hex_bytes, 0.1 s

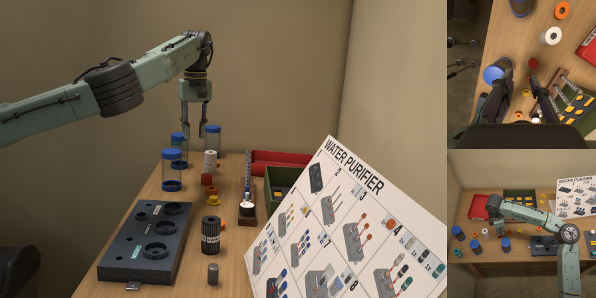R -73 297 1142, -1 100 0, 95 1 32, 32. Base. Camera 459, 1 29 96, 100 -4 0

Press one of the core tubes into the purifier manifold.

800800800800800800BB98267FF800
